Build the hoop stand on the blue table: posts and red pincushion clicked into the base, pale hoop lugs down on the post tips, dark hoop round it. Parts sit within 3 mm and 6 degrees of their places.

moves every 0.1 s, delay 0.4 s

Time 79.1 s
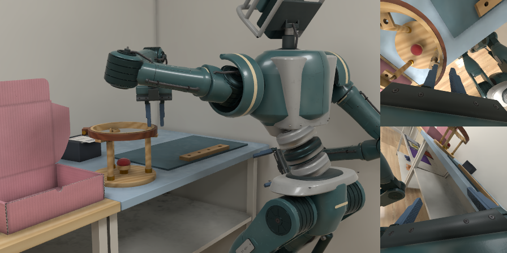C511 R565621668405520478471422555110e670587632 L473569616502600501600498502030e459519542

L500488500
L501475500
L502464499e503486502
L505458496
L514461490
L521469484
L521478483
L517485486
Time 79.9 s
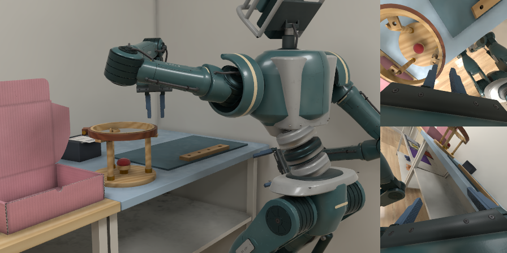C511 R565621668405520478471422555110e670587632 L473558616502600501600498502030e460515543

L509493492
L503499498
hold
hold
L500489500499499500506
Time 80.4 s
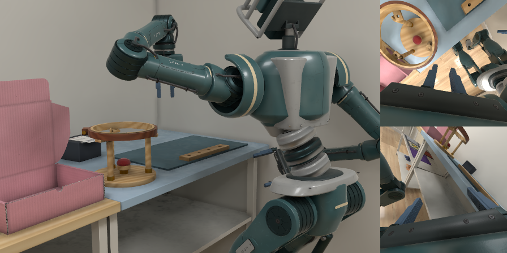C511 R565621668405520478471422555110e670587632 L483544609502600501600498502030e461513540

L499481502499498500500
L494484508500493500500
L489494514500489500500e501487507
L485503519500485500500
L484509521500483501500
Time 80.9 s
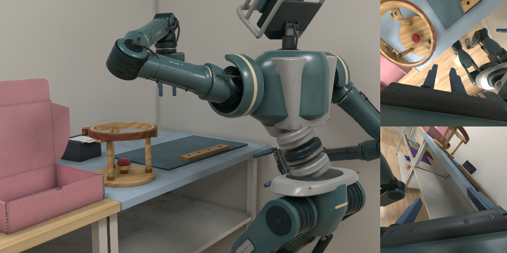C511 R565621668405520478471422555110e670587632 L483541609502600500600498503036e461511542

L484513521500482501500
L484513521500482500500
L484514521500482500500
L485515520500482501500
L485516520500482501500
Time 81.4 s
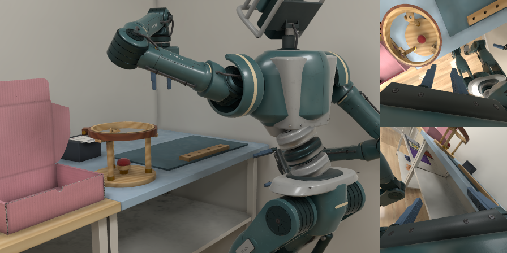C511 R565621668405520478471422555110e670587632 L476541617502600500596498527036e461506547

L485517520500482501500
L486518519500482501500e498495514
L487519517500483500500e499495514
L488520515500483500500e498498513
L490520513500484501500e495505512
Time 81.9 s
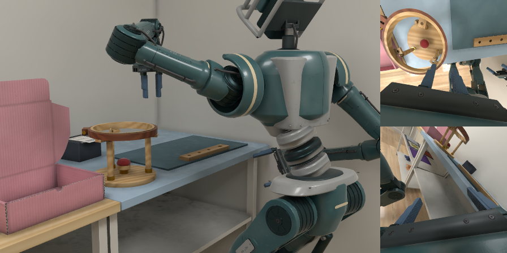C511 R565621668405520478471422555110e670587632 L468549628501600500582499558036e459504555

L494521508500489501500e494511508
L497519503501494500500e495512503
L499511501
hold
hold
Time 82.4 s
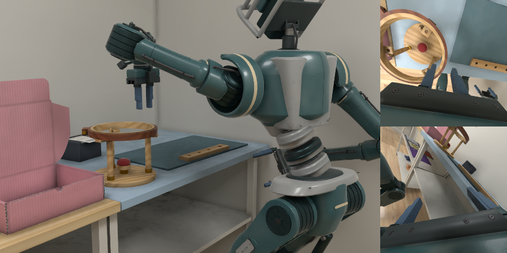C511 R565621668405520478471422555110e670587632 L461560636500600499560500580036e457504562

hold
L501510498
L501519498499500501500
L500523498
L500520500
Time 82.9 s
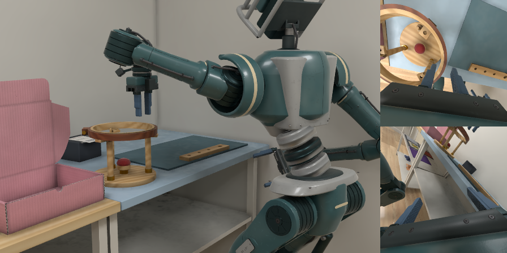C511 R565621668405520478471422555110e670587632 L461564636500600500558499582036e456506562

L501518499
L500514500
L500508500
hold
L500500500
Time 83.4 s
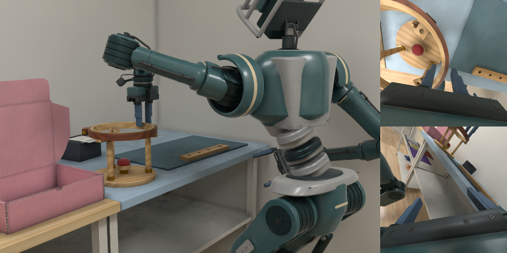C511 R565621668405520478471422555110e670587632 L461574636500600499558501582036e455509562

hold
L500500500500500500464
hold
hold
hold
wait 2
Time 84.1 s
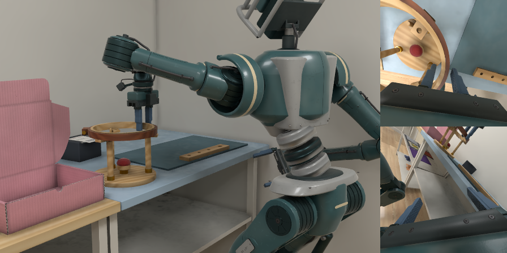C511 R565621668405520478471422555110e670587632 L461576636500600499558501582031e454510563

hold
hold
hold
hold
hold
L500500500500500500500
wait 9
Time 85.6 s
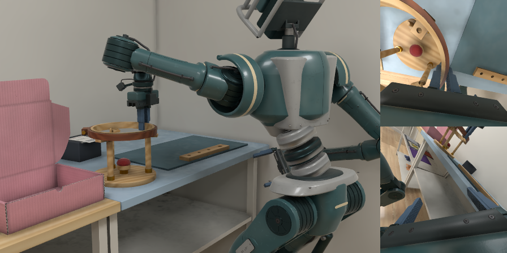C511 R565621668405520478471422555110e670587632 L461576636500600500558500581014e454510562

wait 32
L500495500
L500490500
L499487500
L500488500
L500488500
L500489500
L500492500
hold
hold
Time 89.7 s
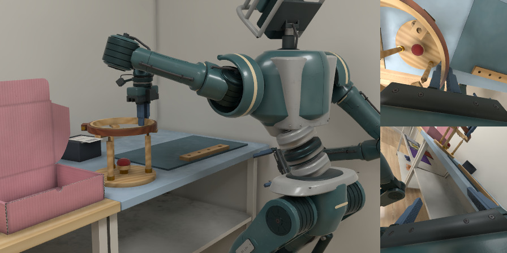C511 R565621668405520478471422555110e670587632 L461571636500600500558500582014e455509562

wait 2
L497501502500497500500
L494502503499493501500
L492503504499490501500
L491503505499488501500
L492503505499490500500
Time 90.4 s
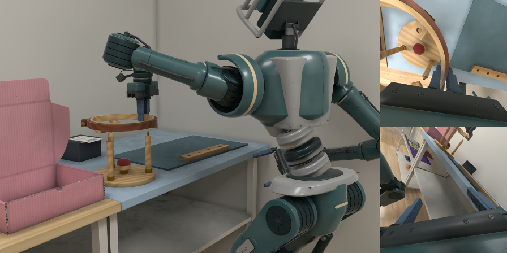C511 R565621668405520478471422555110e670587632 L461569636500600500558500582014e455509562

L494502504499492500500
L497501502
L499499500500499501500
hold
L500499500
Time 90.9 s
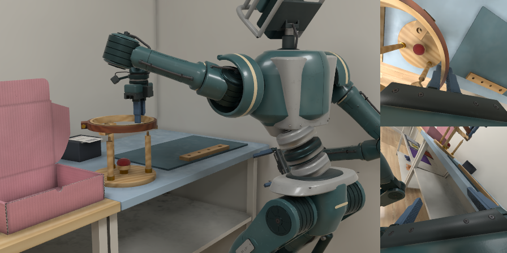C511 R565621668405520478471422555110e670587632 L457570638500600499542501591014e455508565

hold
hold
hold
hold
hold
hold
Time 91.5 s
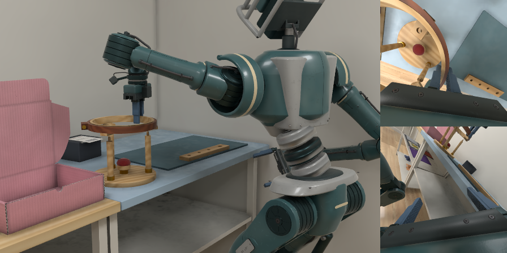C511 R565621668405520478471422555110e670587632 L456570638500600499540501592014e455508565

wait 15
L500501500
L499502500
L499503500
L500504500
L500505500
L500506499
L500506499
L500506500
L500506500
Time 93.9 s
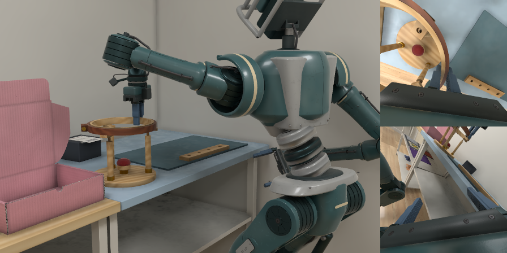C511 R565621668405520478471422555110e670587632 L456572639499600499540501592014e454509565

L500505500
L500503500
hold
hold
hold
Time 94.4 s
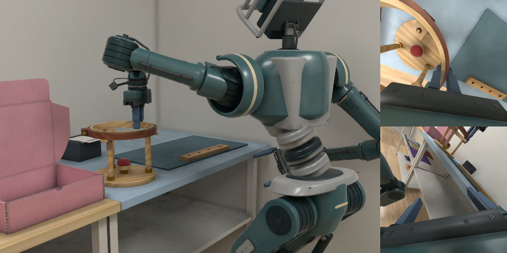C511 R565621668405520478471422555110e670587632 L456576638500600499540501592014e454510565

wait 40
L500500500499500500516
hold
hold
hold
hold
hold
hold
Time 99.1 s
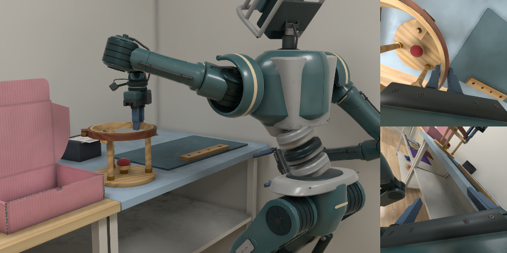C511 R565621668405520478471422555110e670587632 L456576638499600498540502592028e454510566

hold
L500490499501500501500
L498480498501501502500
L493477493502504503500
L487481486504506505500
L480483477506509508500
L475483470506511510500
L472485466506511511500
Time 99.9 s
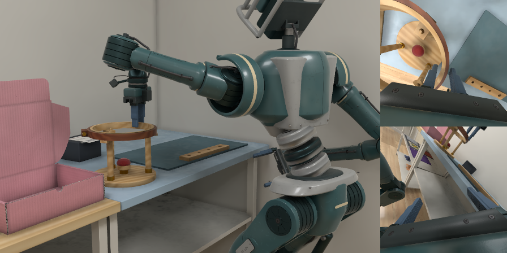C511 R565621668405520478471422555110e670587632 L455571638497600499541502591030e455509563

L471487466507511511500
L470489465507512512500
L471490465507512512500
L470492464507512511500
L472495466506511511500e521543474
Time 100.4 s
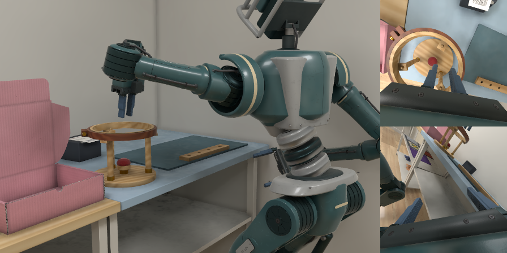C511 R565621668405520478471422555110e670587632 L444562623482598512557500582030e459521541

L476500471505509510500
L482504478504508508500
L488511487503505505500
L494515494
L499512498500501501500
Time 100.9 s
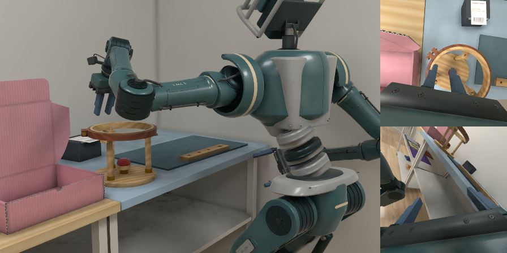C511 R565621668405520478471422555110e670587632 L429558605467590530573504569030e470543524

hold
hold
hold
L501510501
L503520501501500499500
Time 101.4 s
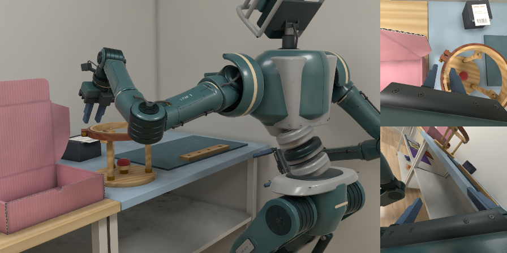C511 R565621668405520478471422555110e670587632 L425563600464586535577507564030e475550521

L503523501e507511497
L501520501
L499516502500503500500
L497511503500505500500
L496506505500507500500
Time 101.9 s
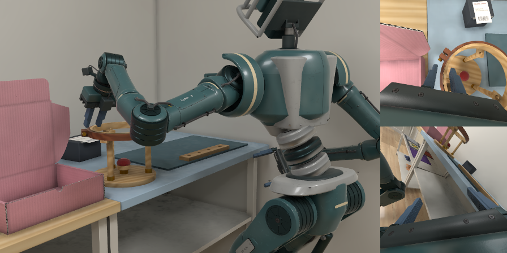C511 R565621668405520478471422555110e670587632 L426569600464586535577505564030e477552520

L496502507500509500500
L496500508500510500500
L496499508500511500500
L496500508500510500500
L497500507500508501500
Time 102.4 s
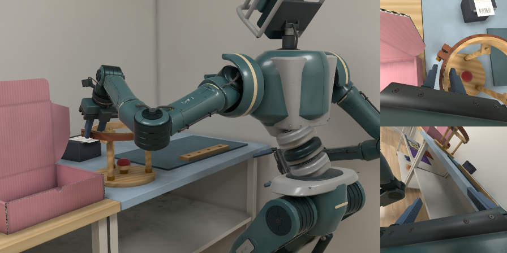C511 R565621668405520478471422555110e670587632 L425575602467586538582505557030e477552520

L499499505500505501500
hold
L500500500
hold
hold
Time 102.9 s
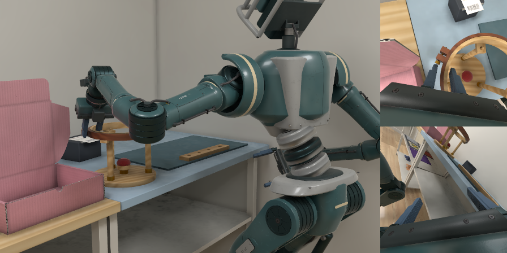C511 R565621668405520478471422555110e670587632 L423575606474586543590506542030e474549521

hold
hold
hold
L500500499
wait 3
L501498497500496500500
L503494494500492500500
L504486492500491500500
L504477493500492499500
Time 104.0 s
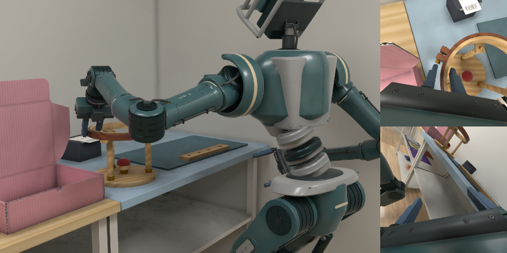C511 R565621668405520478471422555110e670587632 L423575606474586543591506542030e475549521

L507472492500494499500
L511470491500496500500
L517468487e500504501
L521467485e501505500
L519472486e500502501
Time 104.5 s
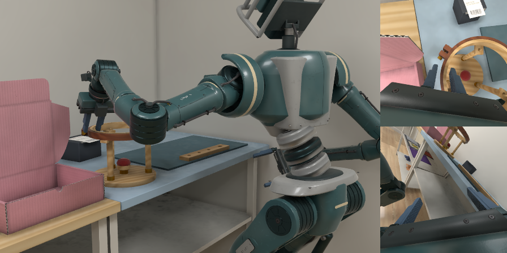C511 R565621668405520478471422555110e670587632 L425567603469586540585506553030e475549521

L514480490e499498501
L507490495e500497499
hold
L500500500
hold
